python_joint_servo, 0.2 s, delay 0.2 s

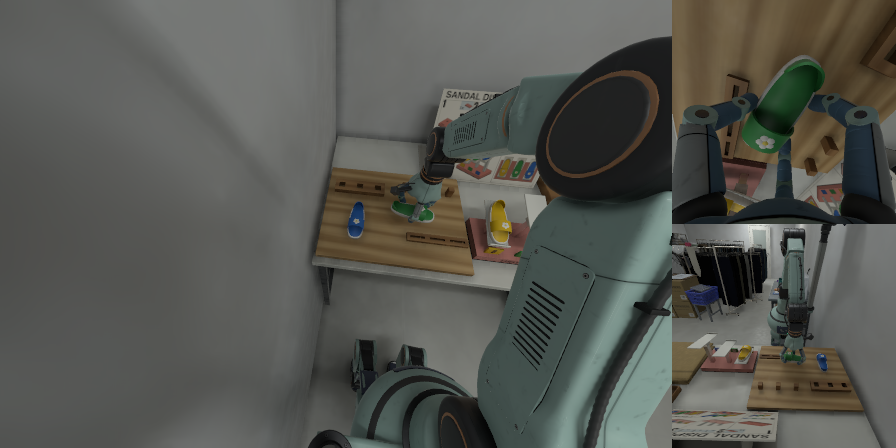R joints -3 24 103 0 41 13, 480 29 887, 4 1 -100, 98 -17 4, 63, tips 0 -41 146, 32 20 146, -35 21 146. Torso joints 232. Base. Camera 43 219 1464, 52 7 -85, 13 -99 0
arm.servo_j([-0.055, 0.426, 1.795, -0.005, 0.713, 0.233])
arm.gripper.move(0.063)
arm.move_thumb(0.000, -0.041, 0.146)
arm.move_index(0.032, 0.020, 0.146)
arm.move_middle(-0.035, 0.021, 0.146)
torso.move(0.232)
base.move(0.000, 0.000, 0.000)

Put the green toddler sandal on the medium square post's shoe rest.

arm.servo_j([0.041, 0.274, 1.972, 0.029, 0.501, 0.327])
arm.gripper.move(0.048)
arm.move_thumb(0.000, -0.030, 0.144)
arm.move_index(0.027, 0.013, 0.145)
arm.move_middle(-0.029, 0.011, 0.144)
